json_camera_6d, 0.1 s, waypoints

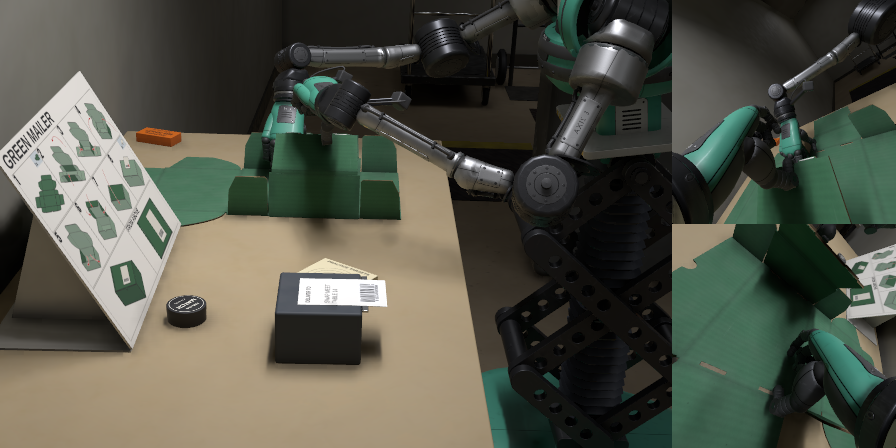R -82 -93 1926, -1 87 50, -11 49 -86, 33, tips 16 14 109, 15 79 110, 6 43 75, -10 40 66, -21 39 59. L -30 -180 1780, -20 49 85, 22 86 -45, 27, tips 16 -18 106, 16 -76 108, 6 -44 74, -10 -40 66, -21 -39 60. Base. Camera 1446, 2 -92 -39
{"right": {"position": [-0.082, -0.093, 1.926], "rotation": [0.994, 0.066, -0.093, -0.113, 0.494, -0.862], "gripper": 0.033, "thumb": [0.016, 0.014, 0.109], "index": [0.015, 0.079, 0.110], "middle": [0.006, 0.043, 0.075], "ring": [-0.010, 0.040, 0.066], "little": [-0.021, 0.039, 0.059]}, "left": {"position": [-0.030, -0.180, 1.780], "rotation": [0.954, -0.100, 0.281, 0.224, 0.863, -0.453], "gripper": 0.027, "thumb": [0.016, -0.018, 0.106], "index": [0.016, -0.076, 0.108], "middle": [0.006, -0.044, 0.074], "ring": [-0.010, -0.040, 0.066], "little": [-0.021, -0.039, 0.060]}, "base": [0.000, 0.000, 0.000]}

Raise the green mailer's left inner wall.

{"right": {"position": [-0.081, -0.084, 1.931], "rotation": [0.993, 0.061, -0.098, -0.115, 0.513, -0.851], "gripper": 0.040, "thumb": [0.015, 0.014, 0.109], "index": [0.014, 0.094, 0.114], "middle": [0.006, 0.043, 0.075], "ring": [-0.010, 0.039, 0.066], "little": [-0.021, 0.039, 0.059]}, "left": {"position": [-0.026, -0.182, 1.779], "rotation": [0.921, -0.158, 0.355, 0.319, 0.829, -0.459], "gripper": 0.026, "thumb": [0.015, -0.018, 0.106], "index": [0.016, -0.076, 0.108], "middle": [0.006, -0.044, 0.074], "ring": [-0.010, -0.040, 0.066], "little": [-0.021, -0.039, 0.060]}, "base": [0.000, 0.000, 0.000]}
